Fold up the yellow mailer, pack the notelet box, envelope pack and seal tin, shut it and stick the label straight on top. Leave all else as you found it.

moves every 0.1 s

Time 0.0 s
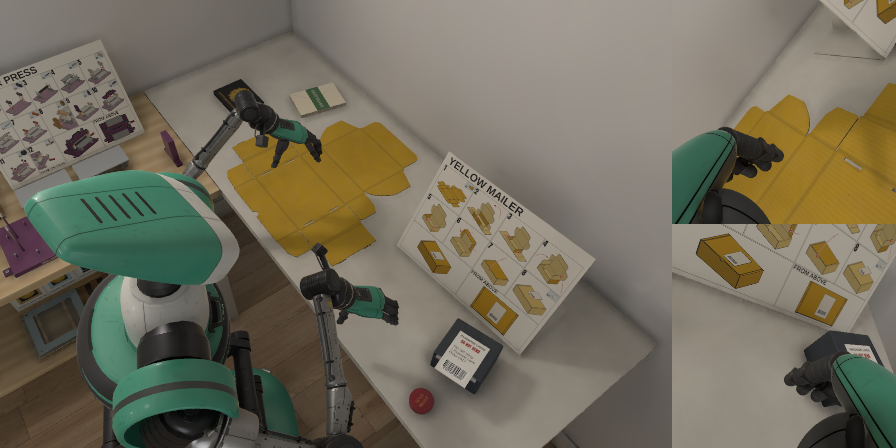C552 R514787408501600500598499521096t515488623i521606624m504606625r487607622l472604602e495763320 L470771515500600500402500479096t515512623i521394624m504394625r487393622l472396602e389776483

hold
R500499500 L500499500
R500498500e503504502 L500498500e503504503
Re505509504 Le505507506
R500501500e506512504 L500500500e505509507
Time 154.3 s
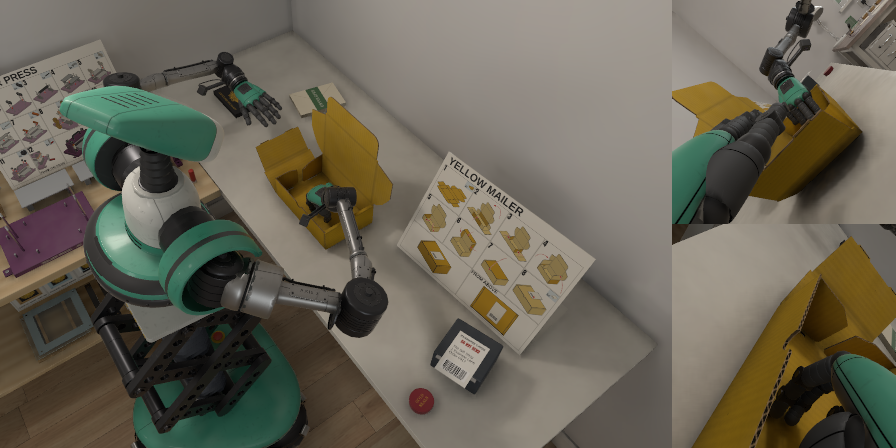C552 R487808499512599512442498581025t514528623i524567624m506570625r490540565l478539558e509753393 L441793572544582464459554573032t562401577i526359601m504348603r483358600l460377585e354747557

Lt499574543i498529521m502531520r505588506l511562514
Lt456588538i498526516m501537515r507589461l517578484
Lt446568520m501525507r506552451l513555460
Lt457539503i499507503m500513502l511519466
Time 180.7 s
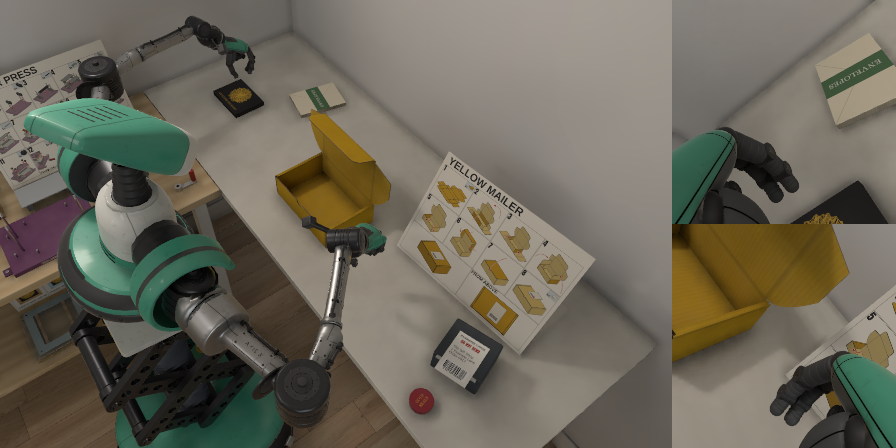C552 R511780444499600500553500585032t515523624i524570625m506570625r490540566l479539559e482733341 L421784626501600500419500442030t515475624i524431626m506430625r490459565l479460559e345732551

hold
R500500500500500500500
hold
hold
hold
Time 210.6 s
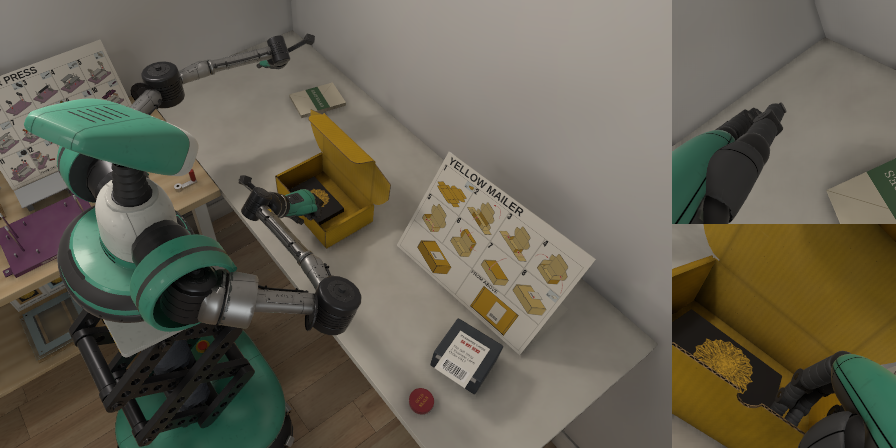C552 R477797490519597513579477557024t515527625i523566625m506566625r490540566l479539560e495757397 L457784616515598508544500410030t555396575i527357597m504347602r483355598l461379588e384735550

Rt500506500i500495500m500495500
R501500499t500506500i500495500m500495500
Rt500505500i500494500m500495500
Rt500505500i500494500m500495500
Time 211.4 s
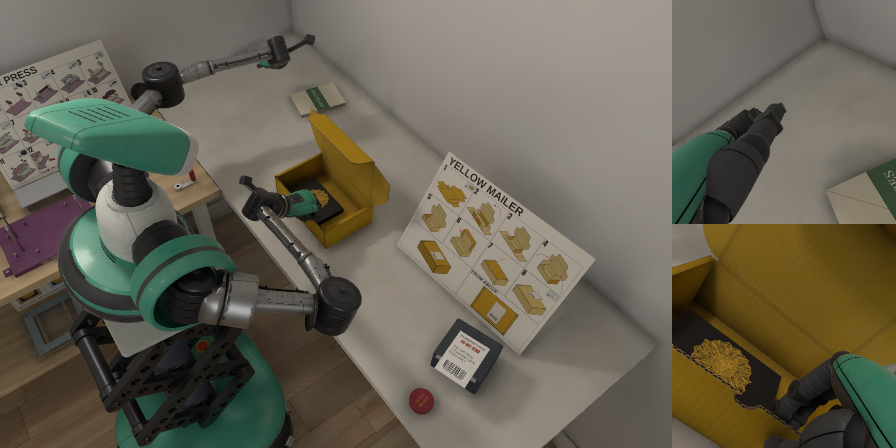C552 R478797489519597513579477557001t515539625i524555626m506555626r490540566l479539560e495757397 L457784616515598508544500410030t555396575i527357597m504347602r483355598l461379588e384735550

Rt500508497i499494498m500497498r500500499l500500499
Rt501514494i498490497m499493496r500500497l501500497
Rt502519491i497488496m499491494
R501499500r500500497l501501497
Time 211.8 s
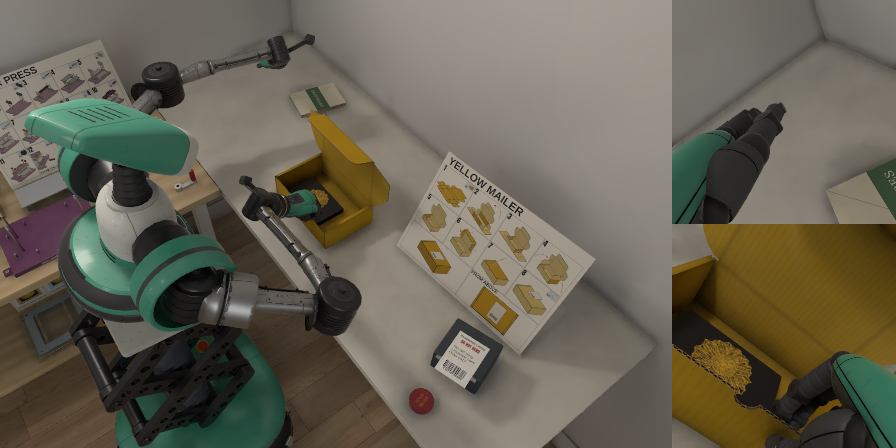C552 R478797489519597513579477557000t515541624i524554625m506554625r490540564l479539557e495757397 L457784616515598508544500410030t555396575i527357597m504347602r483355598l461379588e384735550

R501499499t502519492m499491495r500500497
R501498499500500501500r500500497l500500498
R503494501498500503500r500500497l500500498 Ll500501500
R506488504495500506500
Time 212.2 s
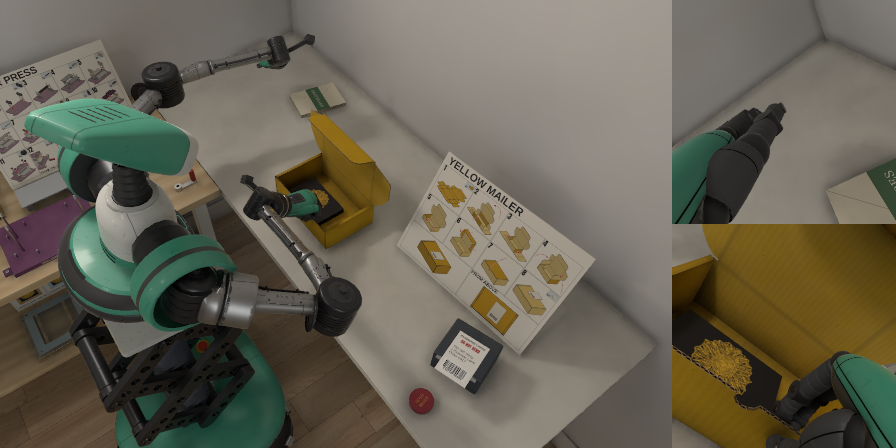C552 R478796489517598512580480557000t515541624i523553626m506554625r490540560l479540555e495756396 L457784616515598508544500410030t555396575i527357597m504347602r483355598l461380588e384735550

R507484506494500509500r500501497l500501498
R508483506493500510500 Ll499496495
R510482507492500510500l500501498
R511482508492500510500r499501498l500501498
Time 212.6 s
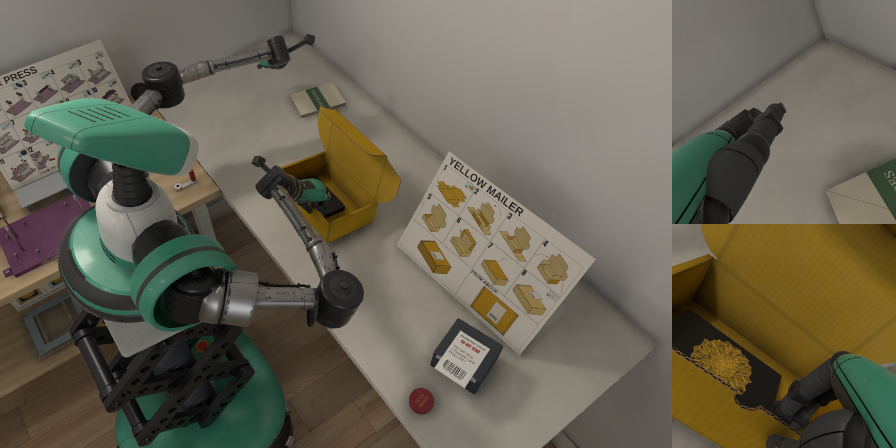C552 R482790491502600501582497558000t515541624i523553626m506554625r490541558l479541552e496752399 L457784616515598508544500410030t555396575i527357597m504347602r483355598l461380589e384735550

R510483508492500510500e502487511
R510485507493500510500
R509487507494500509500
R509489506495500507500
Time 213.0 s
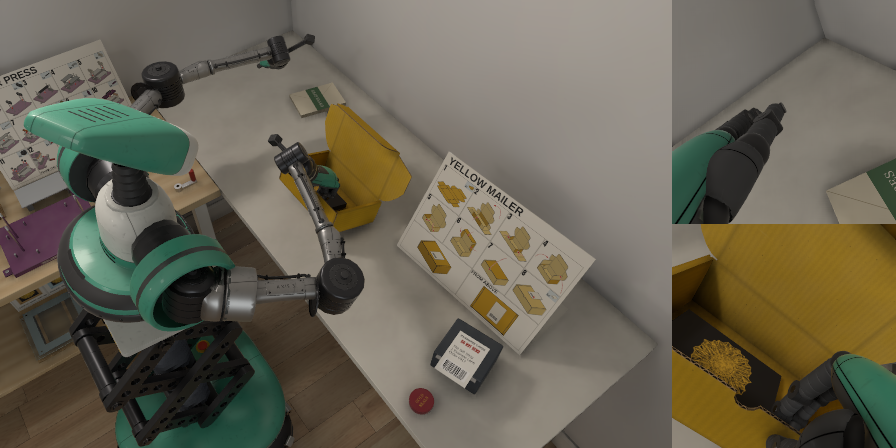C552 R485783494487599491580516557000t515541624i523553626m506554625r490542556l478542551e497748404 L457784616515598508544500410030t555396575i527357597m504347602r483355598l461380588e384735550

R508491506496500506500
R507492505496500505500
R507493505496500505500
R507493505496500505500
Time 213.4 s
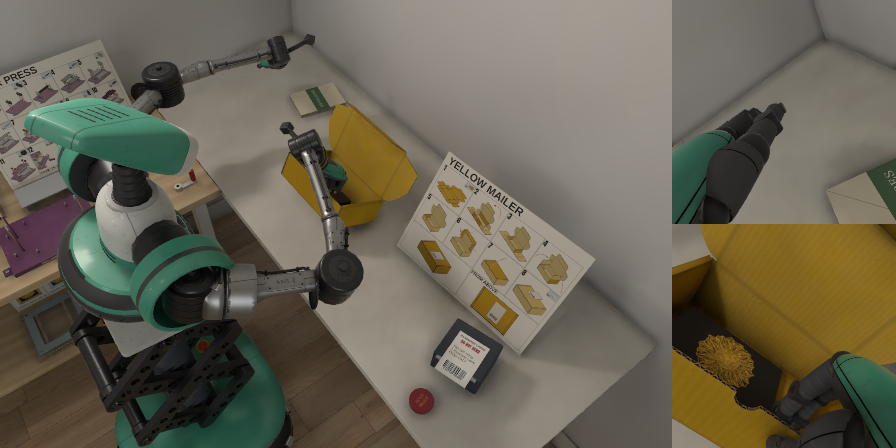C552 R488780496479597485579525556000t515541624i523553626m506554625r490542556l478542551e496746408 L457784616515598508544500410030t555396575i527357597m504347602r483355598l461380588e384735550

R506494504496500505500
R505494504497500504500
R504496503
hold
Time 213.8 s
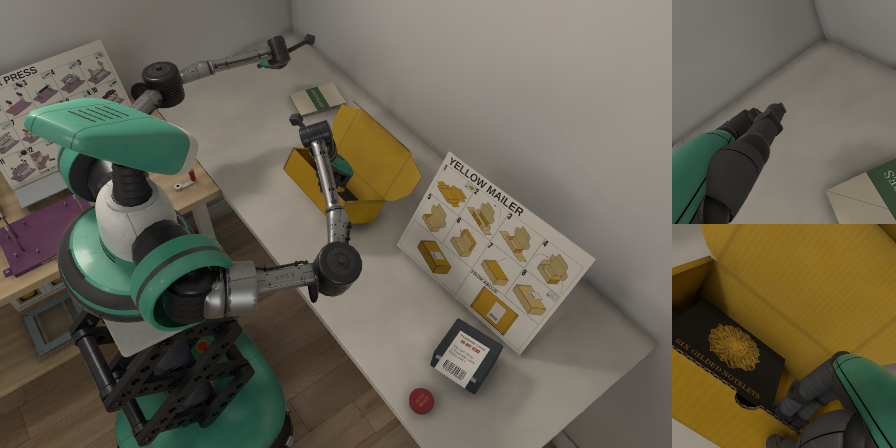C552 R490778498473594480577534555000t515541624i523553626m506554625r490542556l478542551e496744411 L457784616515598508544500410030t555396575i527357597m504347602r483355598l461379588e384735550

R500499499500500500500
hold
R499501499500500499500
R494505496503500495500
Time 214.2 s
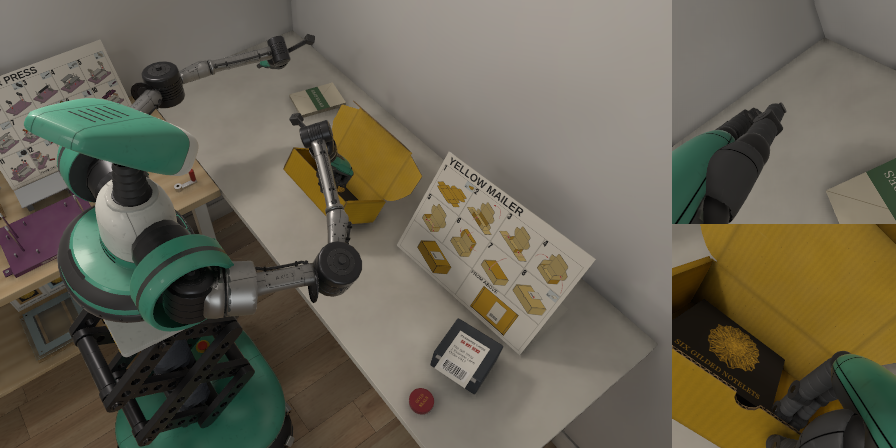C552 R490778498473594480577533555000t515541624i523553626m506554625r490542556l478542551e496745411 L457784616515598508544500410030t555396575i527357597m504347602r483355598l461379588e384735550

R488510491507500491500
R485514489509500489500
R484516489509500488500
R485517489509500487500
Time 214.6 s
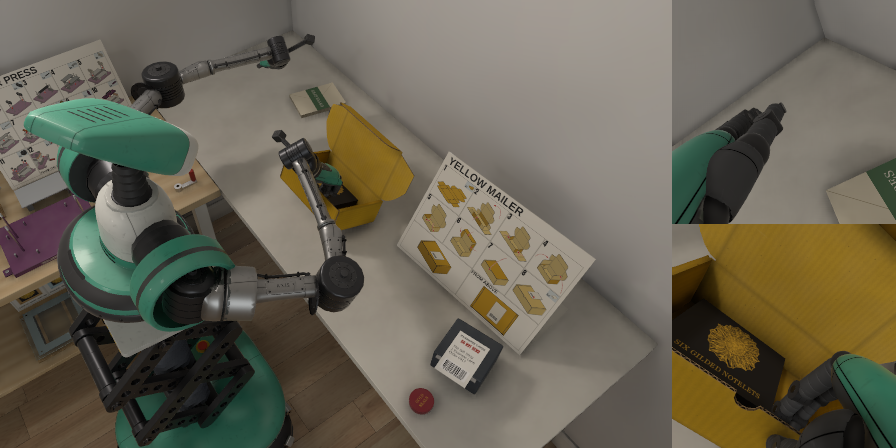C552 R485784494488599492581514557000t515541624i523553626m506554625r490542556l478542551e497749404 L457784616515598508544500410030t555396575i527357597m504347602r483355598l461379588e384735550

R485518490509500487500e501507485
R487518491508500488500
R489517492508500489500
R491515493507499491500
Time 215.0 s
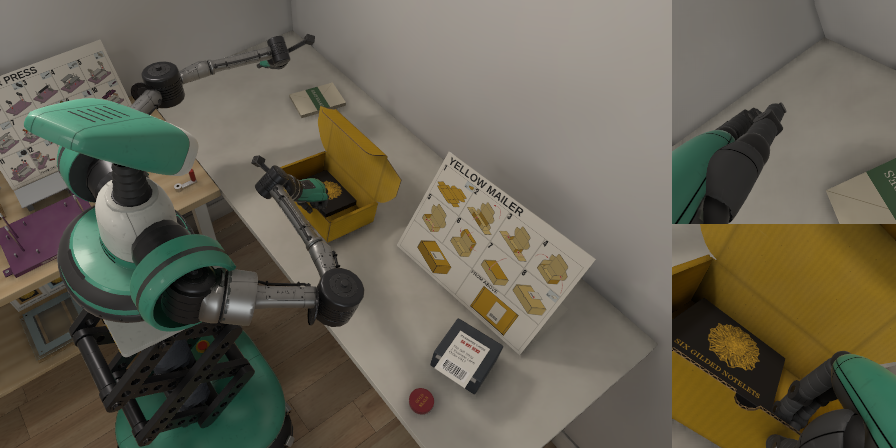C552 R481792491507600505581492558000t515541624i523553626m506554625r490542556l478542551e496752398 L457784616515598508544500410030t555396575i527357597m504347602r483355598l461379588e384735550

R492513494506500492500
R494511495505500493500
R495510496504500494500
hold
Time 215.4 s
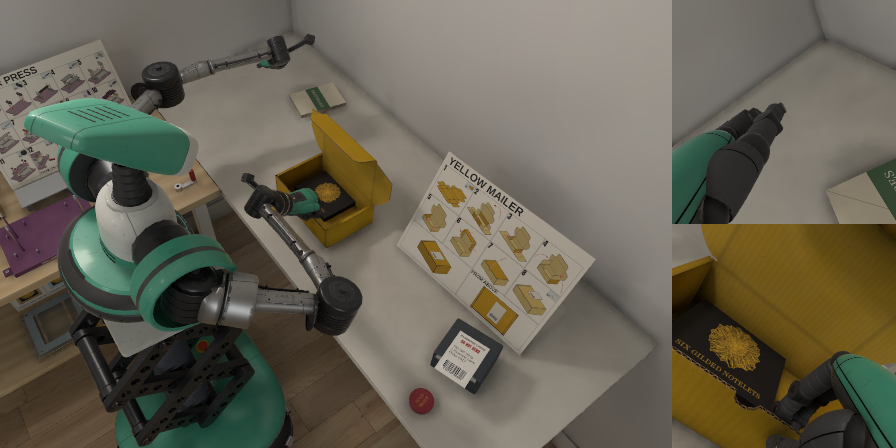C552 R478797489517598513580479557000t515541624i523553626m506554625r490542556l478542551e495756396 L457784616515598508544500410030t555396575i527357597m504347602r483355598l461379588e384735550

R499501499
R500500500
hold
Rt502515495i499492497m500494497r500501500
Rt500505498i500497499m500498499 Ll500501500
Rt500499500i500501500m500501500r500499500
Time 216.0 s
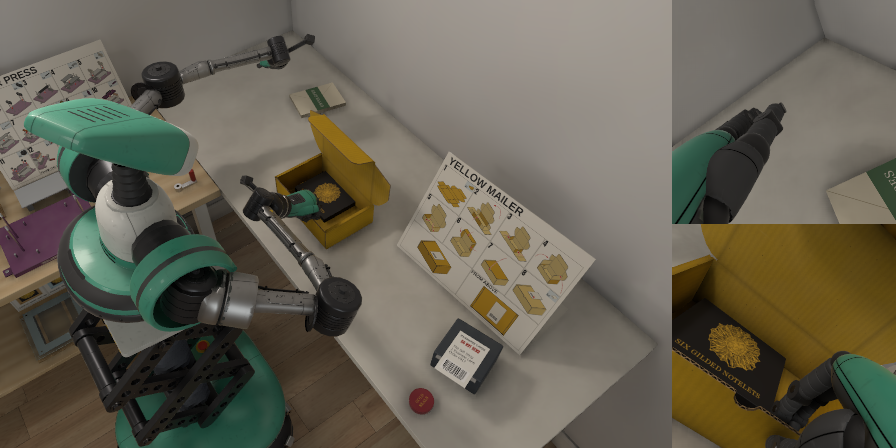C552 R478797489518598513580478556000t515540624i524553626m506554625r490542556l478542551e495756396 L457784616515598508544500410030t555396575i527357597m504347602r483355598l461380588e384735550

Ri499502500m500501500r500499500
Rt500499500m500502500 Ll499496495
Rt500498500i500502500m500502500
Rt500495500i500506500m500506500r500500501l500499501
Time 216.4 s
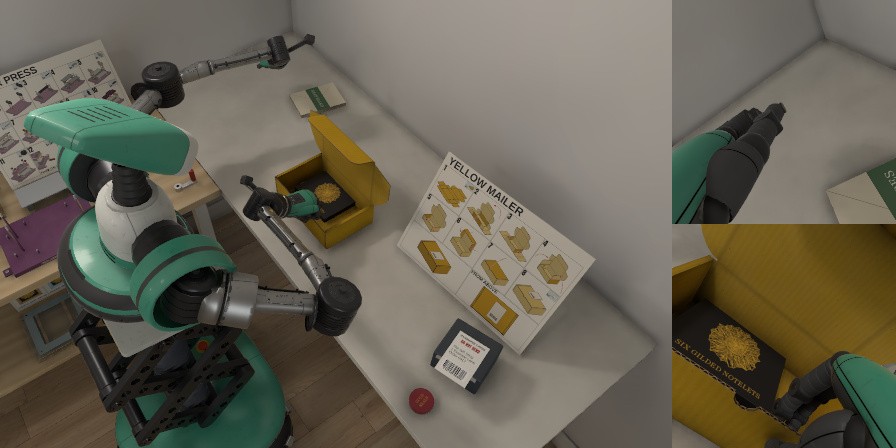C552 R478797489518598513579478557004t515537624i523556626m506557625r490541556l478542551e495756396 L457784616515598508544500410030t555396575i527357597m504347602r483355598l461380589e384735550

Rt500489500i500511500m500511500r500499502
Rt500487500i500513500m500512500r500499506l501498505
Rr500499504l501499504
Rm500504500l501498503
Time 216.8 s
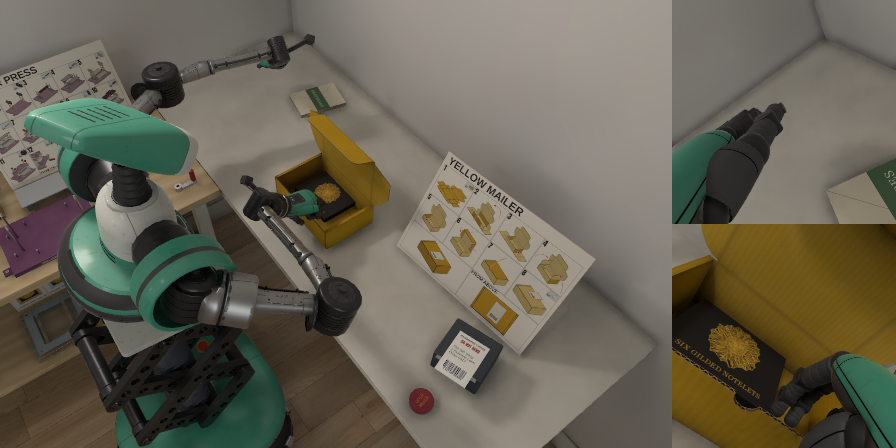C552 R478797489518598513579478557030t514524624i523570626m506569625r490540561l479540555e495756396 L457784616515598508544500410030t555396575i527357597m504347602r483355598l461380588e384735550

Ri501501500r500501504l501499503
Rr500500504
Rr500501503l500500502
Rr500500502l500500501
Rl500500501
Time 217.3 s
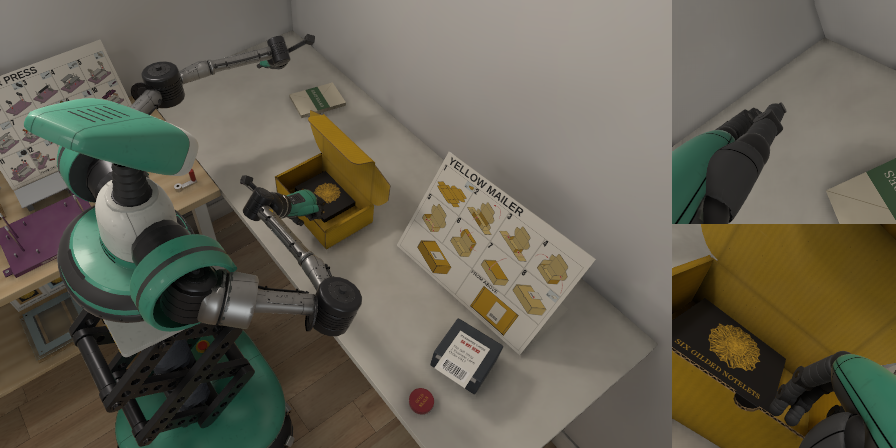C552 R478797489518598513579478557032t514523624i524570626m506570625r490540566l479538559e495756396 L457784616515598508544500410030t555396575i527357597m504347602r483355598l461380588e384735550

R500497500
R500484500
R501471499
R505468494499498501500e507483492
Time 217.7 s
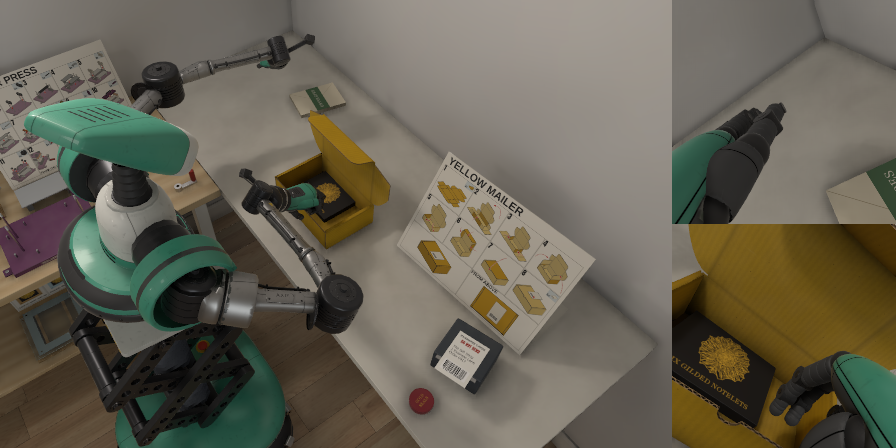C552 R479789489518598513579478557032t514523624i524570626m506570625r490540566l479538559e496754396 L457784616515598508544500410030t555396575i527357597m504347602r483355598l461379588e384735550

R511473486498495502500
R521481477496491505500
R528489469494489507500
R530492463494488506500
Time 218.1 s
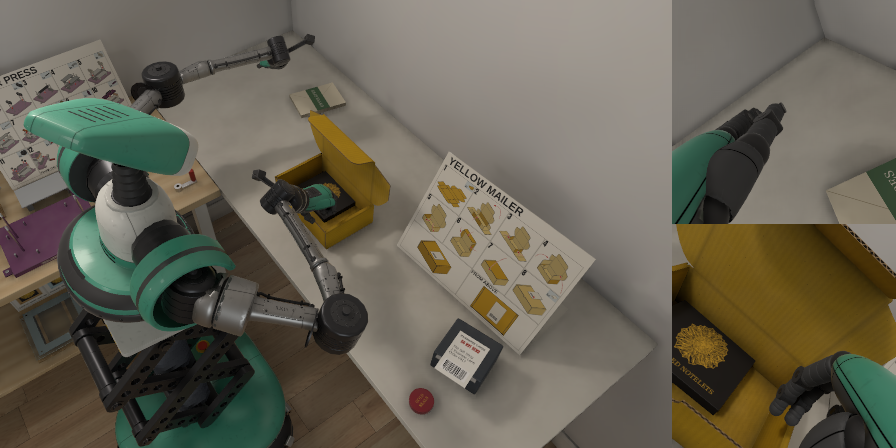C552 R486782480511599509573486566032t514523624i524570626m506570625r490540566l479538559e498747381 L457784616515598508544500410030t555396575i527357597m504347602r483355598l461379588e384735550

R530494462495489505500
R530495461496491504500
R529496460497492504500
R528497460498492503500
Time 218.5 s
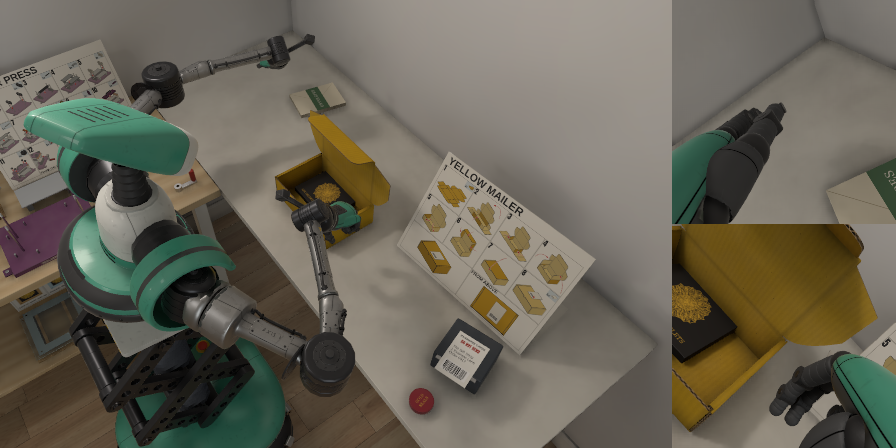C552 R500780460503600503562496578032t514523624i524570626m506570625r490540566l479538559e492740357 L457784616515598508544500410030t555396575i527357597m504347602r483355598l461379588e384735550

R528498460498493502500
R529498459497493502500
R526499462497493502500
R516499476
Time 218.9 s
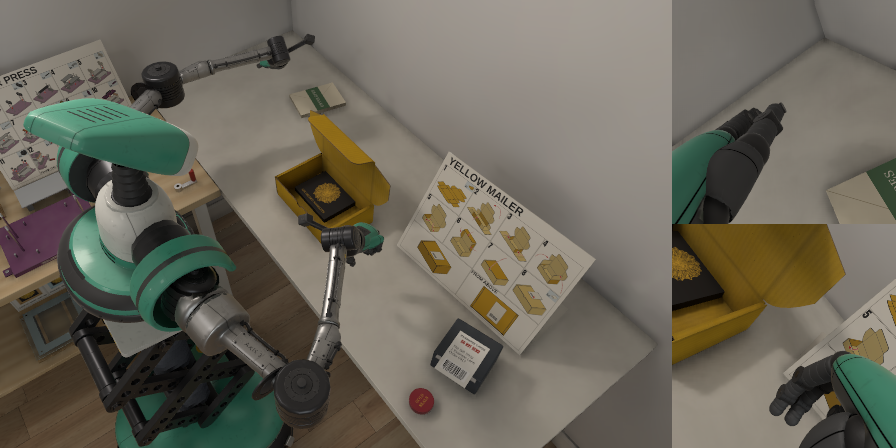C552 R510780445500600500555500584032t514523624i524570626m506570625r490540566l479538559e482733341 L457784616515598508544500410030t555396575i527357597m504347602r483355598l461379588e384735550

R506499492500499500500
hold
hold
Ll499497497
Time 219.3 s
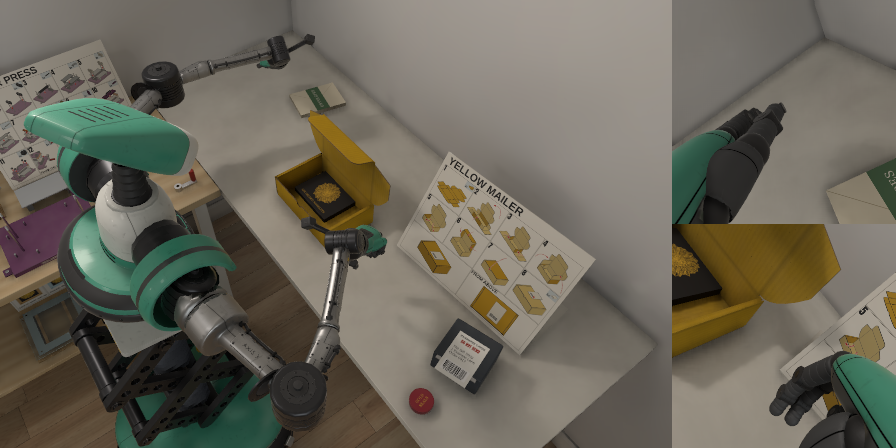C552 R511779443500600500554500584032t514523624i524570626m506570625r490540566l479538559e480732339 L457784616515598508544500410030t555396575i527357597m504347602r483355598l460379588e384735550

Lt514509503i499502502m500501501
Lt530536517i497506506m500504503r501502501l500498498
Lt522570532i496508507m500514506r502503502l503499499
Lt487595537i496508506m500519504r504509505l507499499
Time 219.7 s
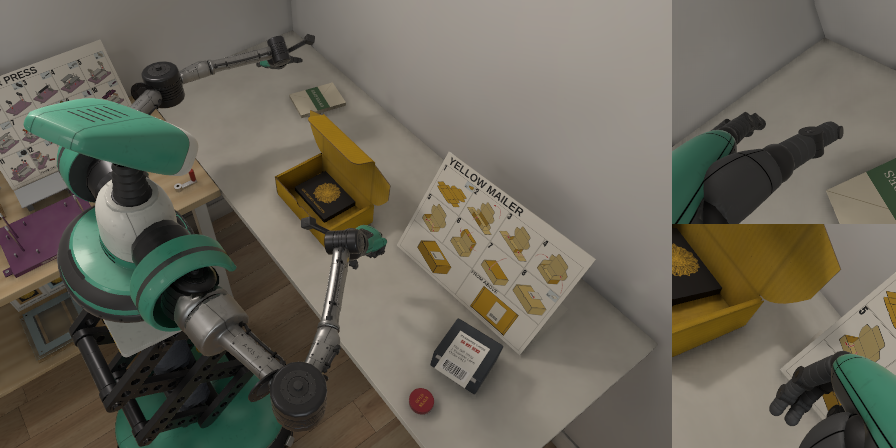C552 R511779443500600500554500584032t514523624i524570626m506570625r490540566l479538559e480732339 L457784616515598508544500410072t583448601i523364604m504358609r484359600l462377585e384735550

Lt442598518i497507504m500512500r504509504l508499499
Lt441568500i499505502l506498498
Lt461534491m500503500r501504501
Lt483514491
